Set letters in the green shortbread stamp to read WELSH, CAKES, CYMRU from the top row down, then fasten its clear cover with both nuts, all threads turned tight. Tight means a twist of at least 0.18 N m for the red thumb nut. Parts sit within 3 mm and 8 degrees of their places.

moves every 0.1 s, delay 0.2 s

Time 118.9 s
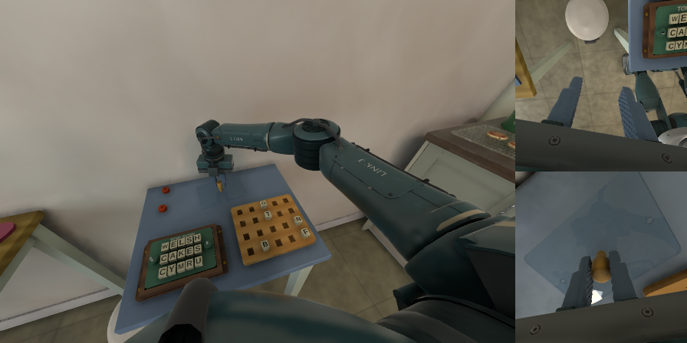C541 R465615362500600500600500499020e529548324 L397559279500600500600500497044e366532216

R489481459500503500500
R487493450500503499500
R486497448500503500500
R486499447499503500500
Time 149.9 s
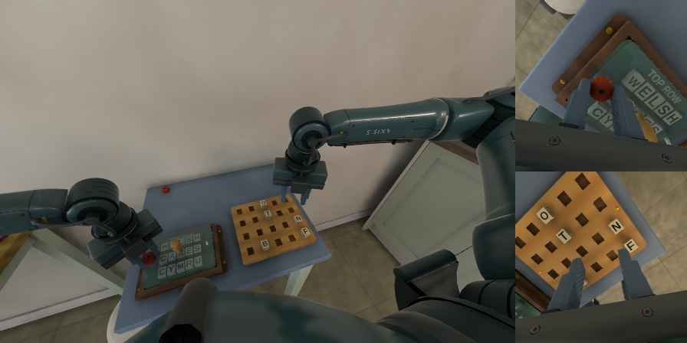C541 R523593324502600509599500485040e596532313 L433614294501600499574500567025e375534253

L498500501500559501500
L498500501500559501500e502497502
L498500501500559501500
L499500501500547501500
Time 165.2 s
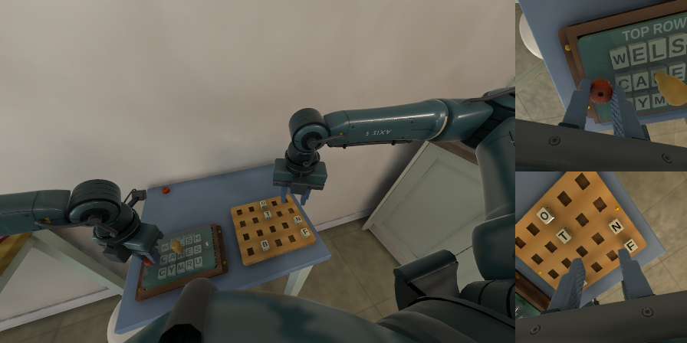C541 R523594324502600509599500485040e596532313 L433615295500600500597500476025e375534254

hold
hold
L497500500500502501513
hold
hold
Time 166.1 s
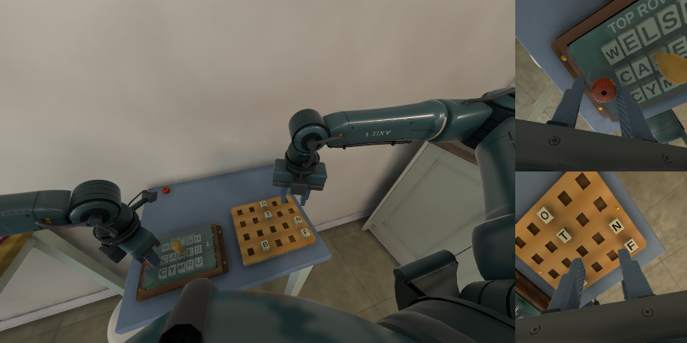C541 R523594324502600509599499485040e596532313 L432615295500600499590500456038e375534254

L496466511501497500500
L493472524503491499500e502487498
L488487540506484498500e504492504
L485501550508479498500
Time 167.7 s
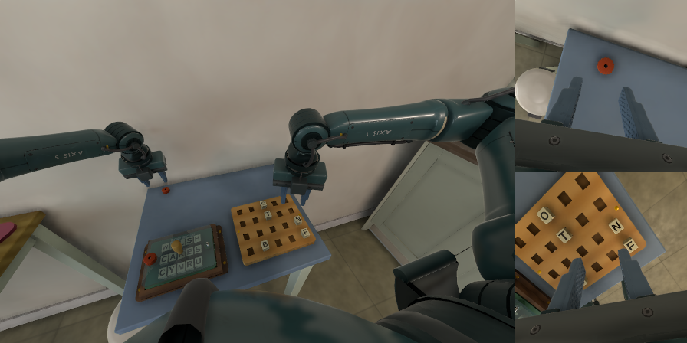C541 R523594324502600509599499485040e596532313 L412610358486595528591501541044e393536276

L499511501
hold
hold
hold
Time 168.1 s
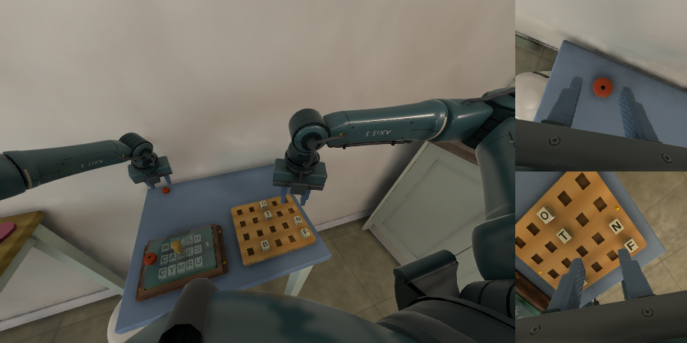C541 R523594324502600509599499485040e596532313 L410618362484594529589500546044e396542279

L503506499
L506511499
L506514499
L502513500500500500493
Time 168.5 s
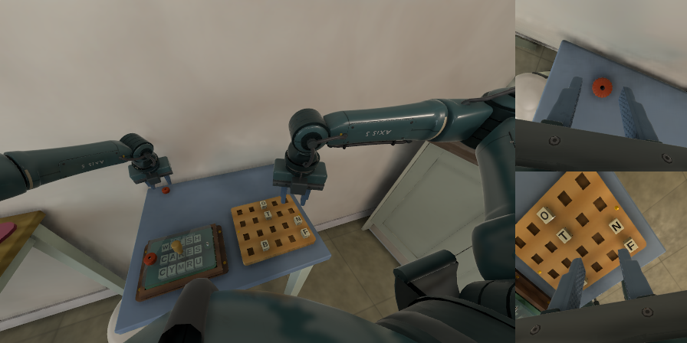C541 R523594324502600509599499485040e596532313 L410619362484594530589500546044e396542279

L500511500
L500507500
hold
L500501500
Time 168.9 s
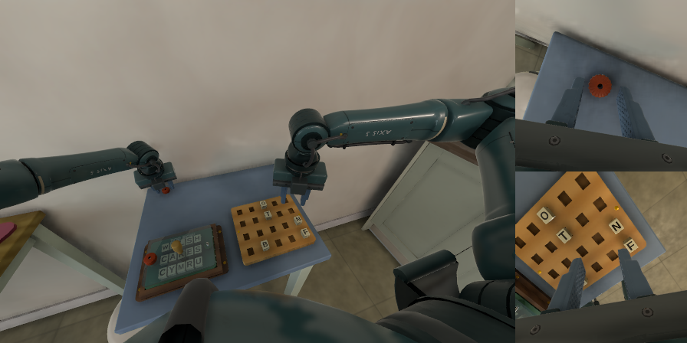C541 R523594324502600509599499485040e596532313 L412625362484594530589501546037e398545280

L500500500500500500463
hold
L500500500
hold
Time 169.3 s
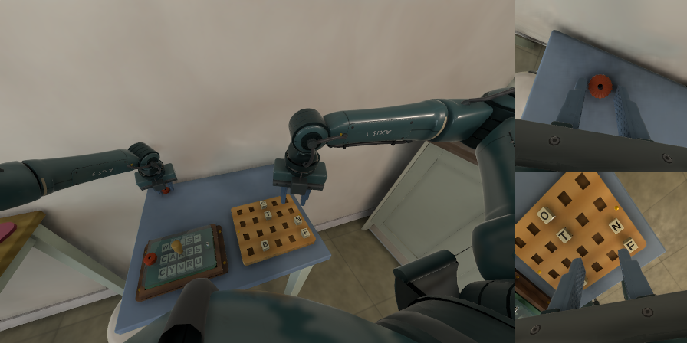C541 R523594324502600509599499485040e596532313 L412625362484594529589501546028e398545280

hold
hold
L500489500
L500477500500499500500
L500464499500498500500
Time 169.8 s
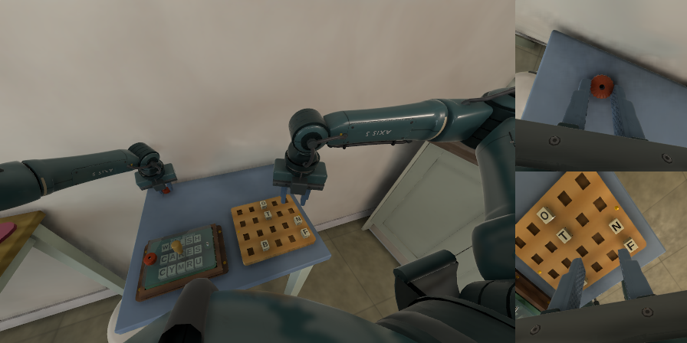C541 R523594324502600509599499485040e596532313 L412625362484594529589501546025e398545280

L503459497500496500500
L512462487500495500500
L523471475500494500500
L531485466500493500500
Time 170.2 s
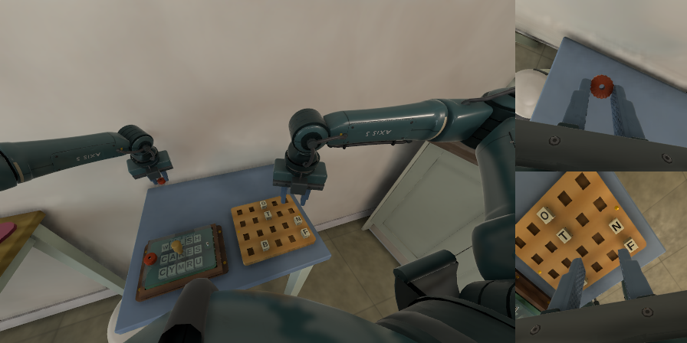C541 R523594324502600509599499485040e596532313 L413610361483594529587500550025e396538278

L535495463500493500500
L535500462499494500500e501487498
L536501461499494500500
L537501462500494500500
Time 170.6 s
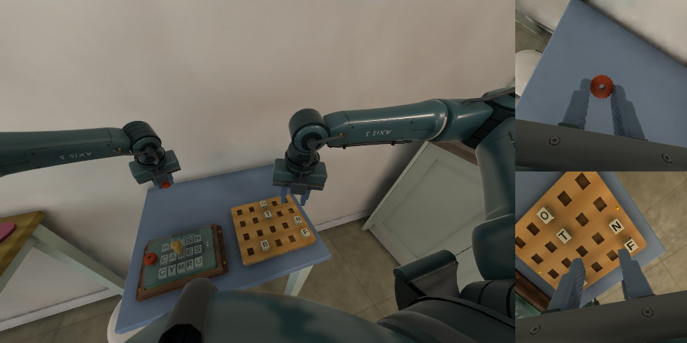C541 R523594324502600509599499485040e596532313 L426604347480594528582500558025e393531275

L536501462500494500500
L536501462499495500500
L536501462499495500500
L536501462500494500500
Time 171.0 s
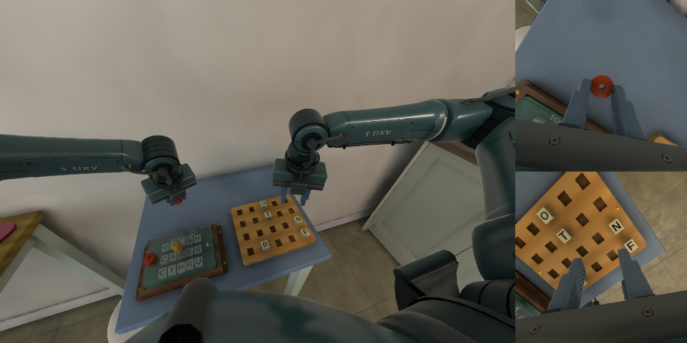C541 R523594324502600509599499485040e596532313 L441604331478594526577500564025e395527276

L536501462500494500500
L535501463500494500500e522495513
L531502467500494500500
L524508475500495500500
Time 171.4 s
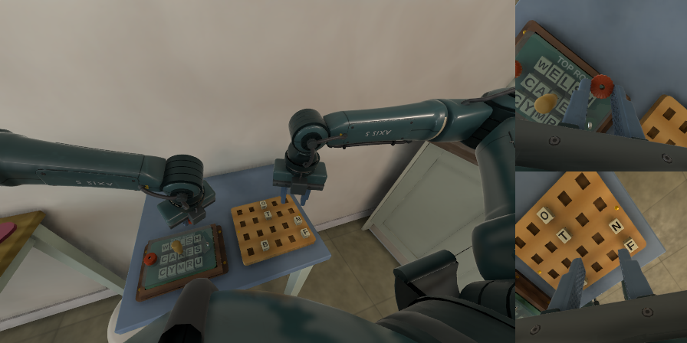C541 R523594324502600509599499485040e596532313 L456604315475594524571501570025e402525280

L516513483
L508510492
hold
L500500500
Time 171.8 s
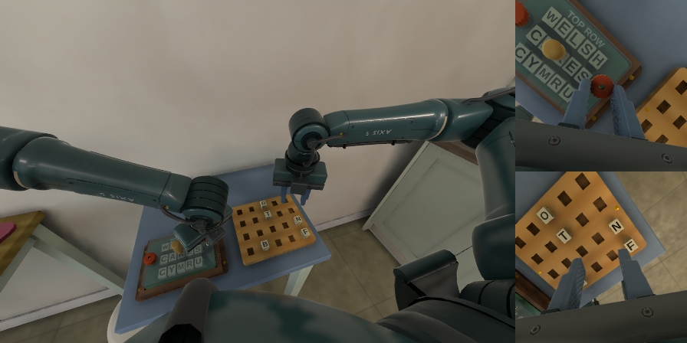C541 R523594324502600509599499485040e596532313 L466608305474594523567501574025e411526285

hold
L500501500
L501507499
L502512498
L502511499
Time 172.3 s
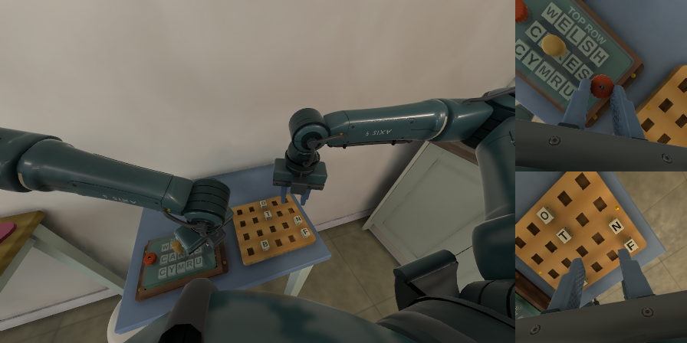C541 R523594324502600509599499485040e596532313 L466608305474594523567501574025e411526286

L501508500500502499500
L500507500500508499500
L499507500500515500500
L499506500500519500500
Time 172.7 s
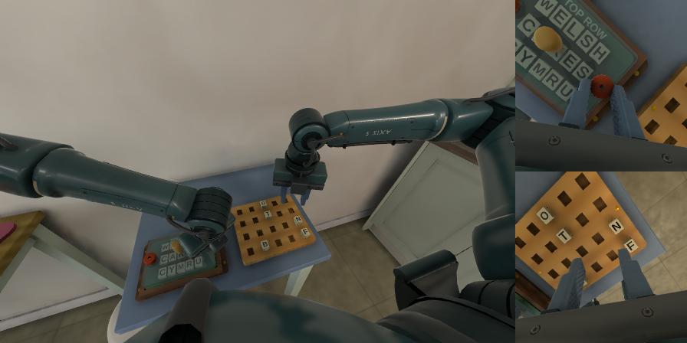C541 R523594324502600509599499485040e596532313 L466613304475594523569500573025e412529287

L499506500499520500500
L499506500499520500500
L499506500499520500500
L499506500498520500500
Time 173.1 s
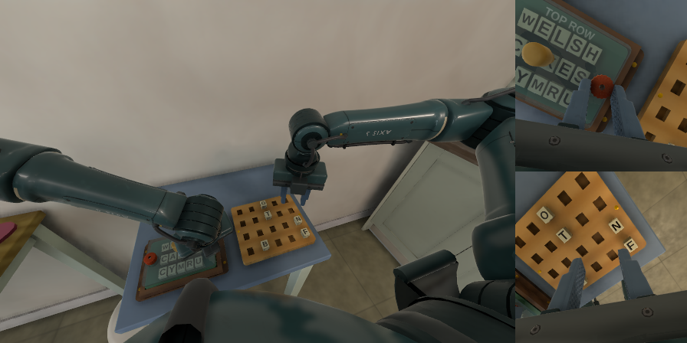C541 R523594324502600509599500485040e596532314 L466613304482594530586500552025e409528286

L499506500498520500500
L499506500498520500500
L499506500498521500500e490496493
L499506500498521500500
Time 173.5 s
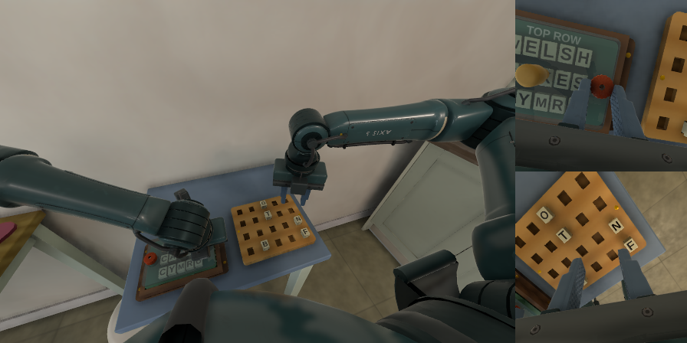C541 R523594324502600509599500485040e596532314 L466613304491594534597500525025e405527283

L499506500499520500500
L499506500499520501500
L499506500499519501500
L500506500498512501500
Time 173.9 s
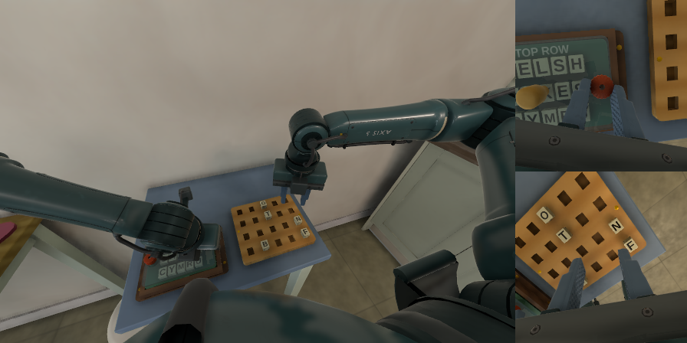C541 R523594324502600509599500485040e596532314 L466613304502594535600500496025e400525279

hold
L500506500499501501500
hold
hold
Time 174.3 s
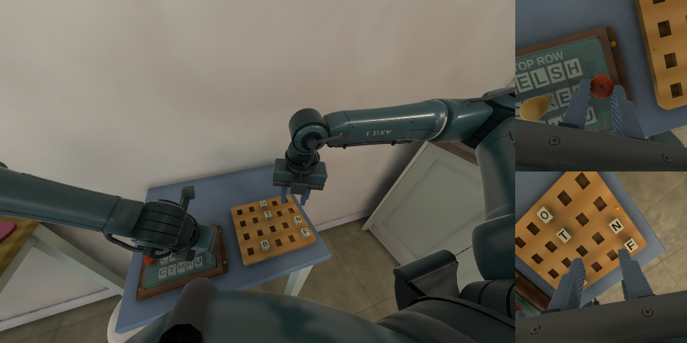C541 R523594324502600509599499485040e596532314 L466613304506594534598500482025e398524277

L500506500499500501512
hold
hold
hold
L500499500499496500500
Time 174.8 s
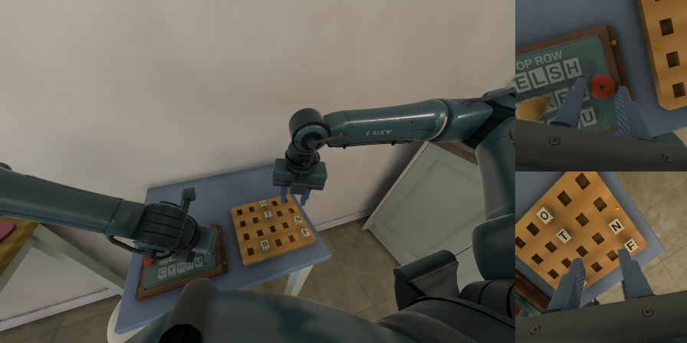C541 R523594324502600509599499485040e596532313 L466614304506594533598500482037e398524277

L500498501495478500500
L501497501491457499500e518500513
L501497500489446497500
L501499500489444496500
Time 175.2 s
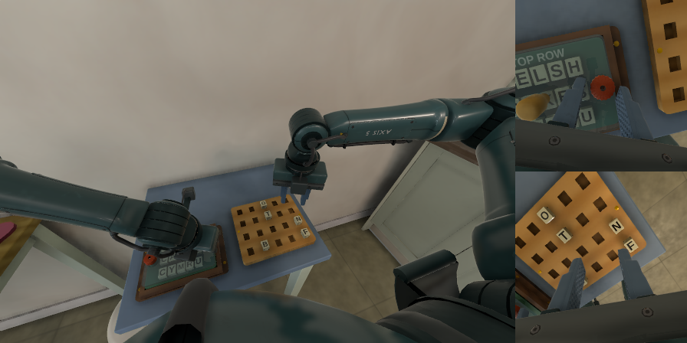C541 R523593324502600509599499485040e596532313 L466614304502595531600500494037e400525279

L500501500490444494500
L500502501492444492500
L500501501494444490500e490509496
L499501500497444489500
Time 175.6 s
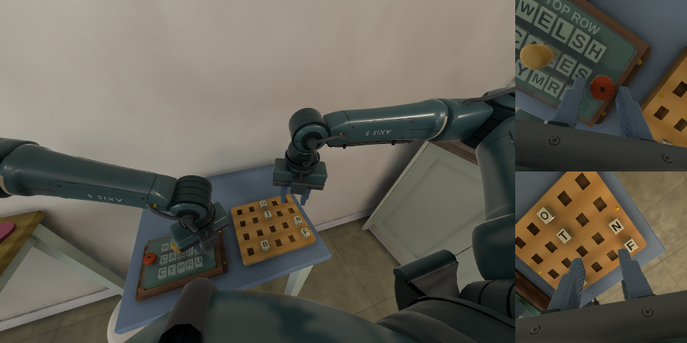C541 R523593324502600509599499485040e596532313 L466614304490599510574501568037e405528283

L500501500499444493500
L500501500500444497500
L500500501501444500500e501497500
L500500500501444500500
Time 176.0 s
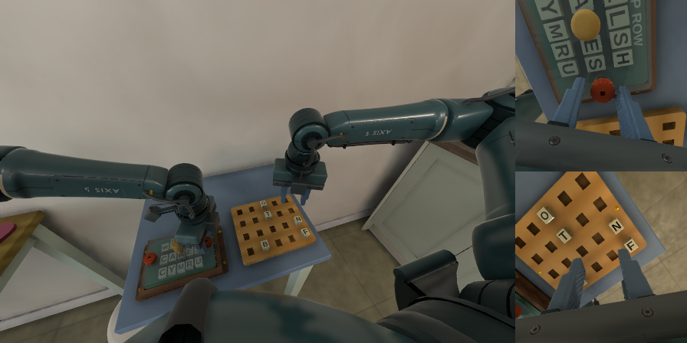C541 R523593324502600509599499485040e596532313 L466614304500600499501501600037e401532281

L500499500501444500500
L500500500501444500500
L500500500500444500500e503497501
L500500500500444500500
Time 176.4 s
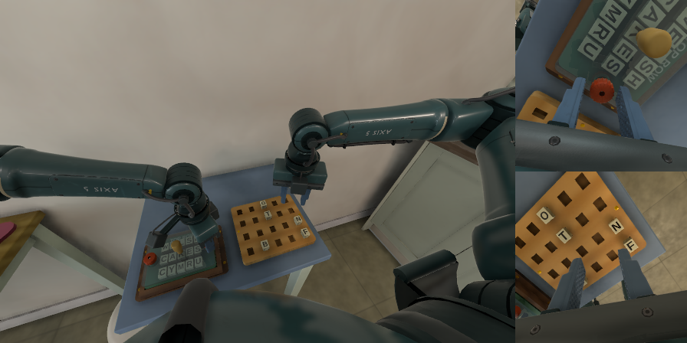C541 R523593324502600509599499485040e596532313 L466614305500600499428500569037e400531281

L500500500501443500500
L500501500501443500500
L500500500500443500500
L500500500500444500500e503497501
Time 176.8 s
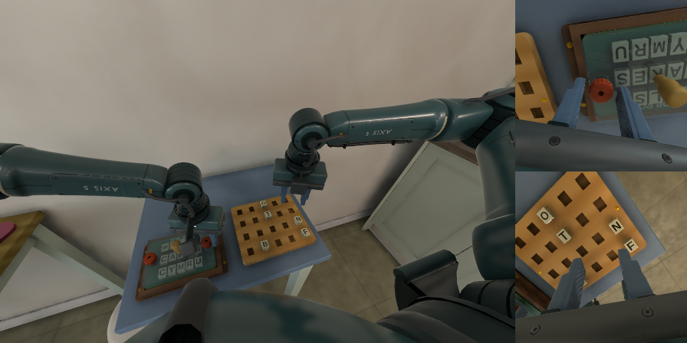C541 R523593324502600509599499485040e596532313 L466614305500600500400500495037e401530281

L500500500500444500500
L500500500501444500500
L500500500501443500500
L500500500500447500463e501496500
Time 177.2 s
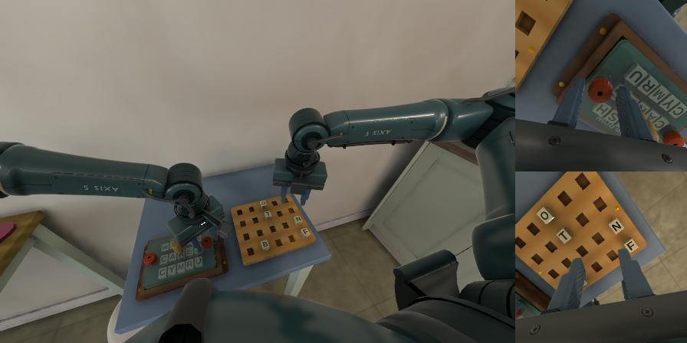C541 R523594324502600509599499485040e596532313 L466614305500600499436499424037e401529281

L500500500500469500500
L500500500500492500500
hold
hold
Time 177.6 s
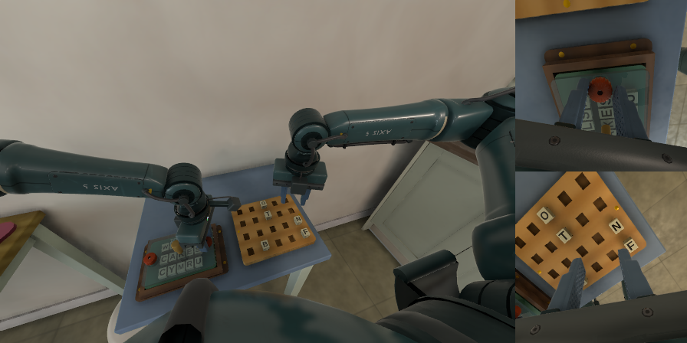C541 R523594324502600509599499485040e596532313 L466614305500600500498500400026e402528281

hold
hold
L500500499499525500500
L500500499499549500500
L500500499499560500500
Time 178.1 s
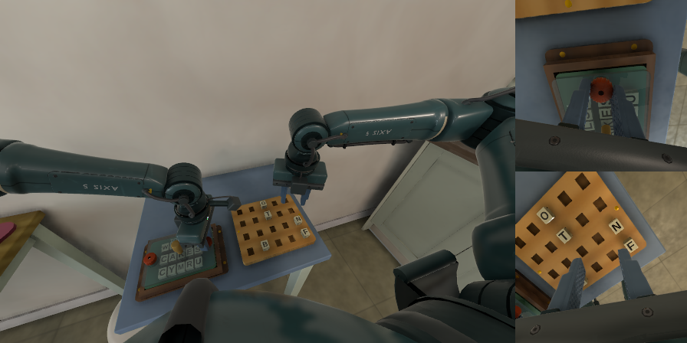C541 R523594324502600509599499485040e596532313 L466614305500600500497500400025e402528281

L500500499499561501500e499500500
L500500499499561501500
L500501499499561501500
L500501499499561501500
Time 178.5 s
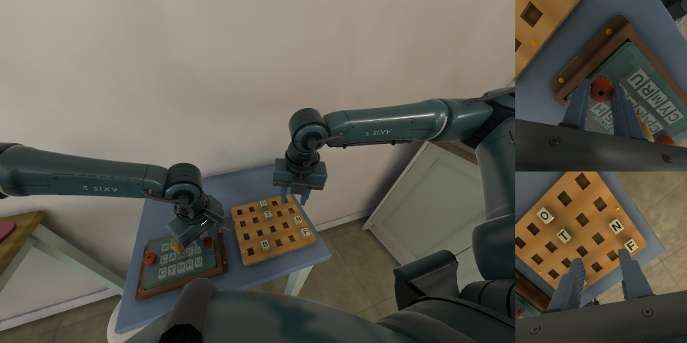C541 R523594324502600509599499485040e596532313 L466614305500600500428500431025e401530281

L500501499499561501500e501500501
L500501499499561501500
L500501499499561501500
L500501499499561501500
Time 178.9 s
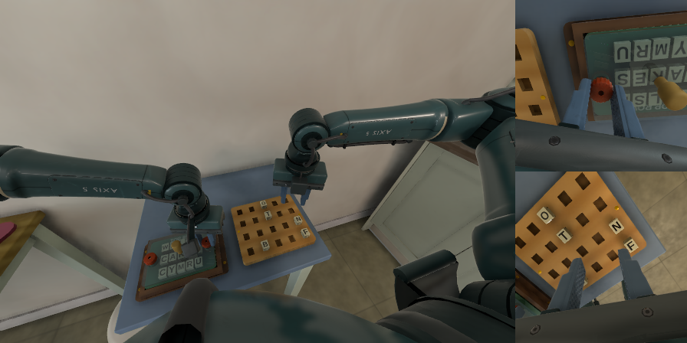C541 R523594324502600509599499485040e596532313 L466614305501600500401501512025e400531281

L500501499499560501500
L500501499500561501500e502499501
L500501499500561501500
L500501499499561501500
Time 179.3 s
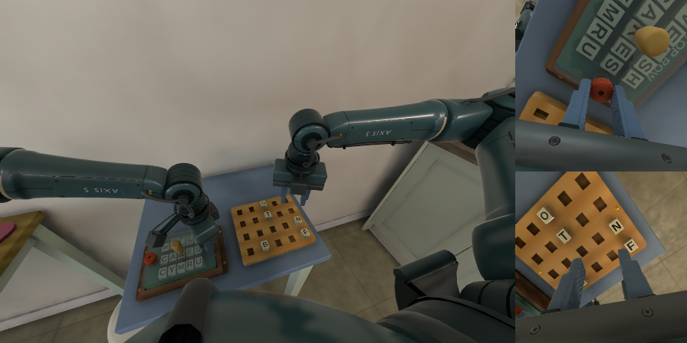C541 R523594324502600509599499485040e596532313 L466614305500600499446501584025e400532281

L500501499499561501500
L500501499499561500500
L500501499499561500500e500500500
L500501499499561500500
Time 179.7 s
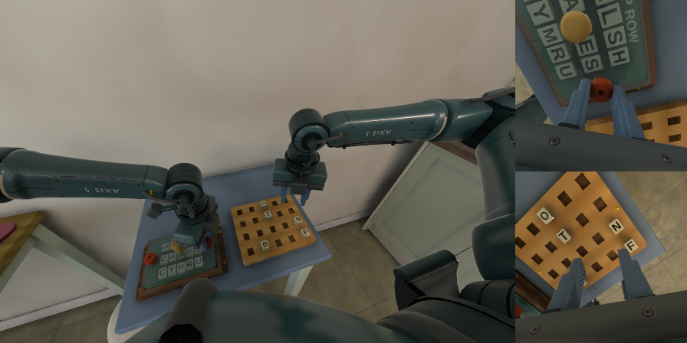C541 R523594324502600509599499485040e596532313 L466614305500600500530500595025e400532281

L500501499499561501500
L500501499499560501500
L500501498499560501500e502499501
L500501498499561501500
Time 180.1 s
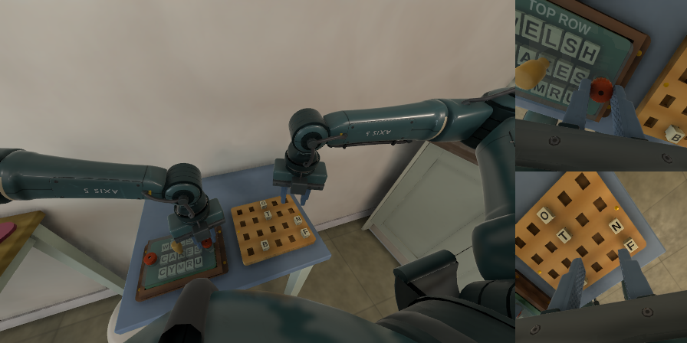C541 R523594324502600509599499485040e596532313 L466614305500600500593500537025e400533281

L500501498499561501500
L500501499499561501500
L499501499499557502500
L499501499499536501500
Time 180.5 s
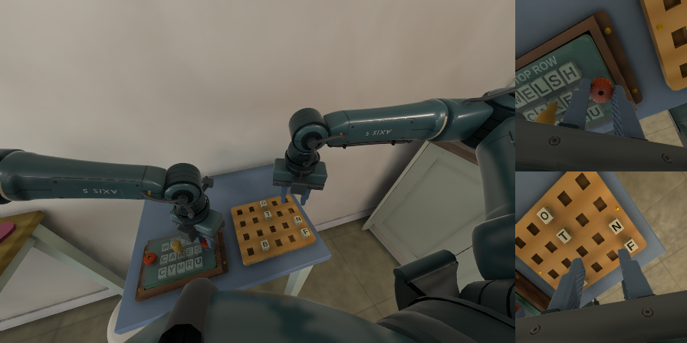C541 R523594324502600509599499485040e596532313 L466614305501600500588499452025e399533280

L500501499500514501500
hold
hold
L500501499500499501511
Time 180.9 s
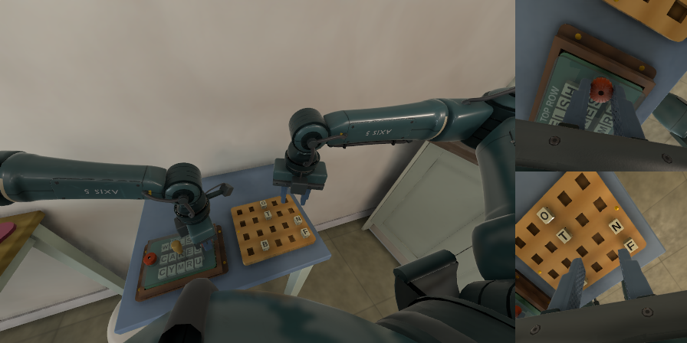C541 R523593324502600509599499485040e596532313 L466614305500600500550500413025e399534280

hold
hold
L500500500500500500500
L500499500500496500500e501496500
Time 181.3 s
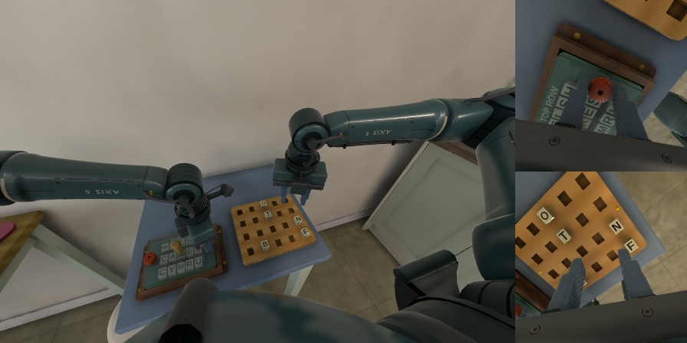C541 R523593324502600509599499485040e596532313 L466614304500600499550499413034e400534281

L500500501500475500500e500497500
L500500501501452500500
L499501500501441500500
L499500500500439500500e501497500
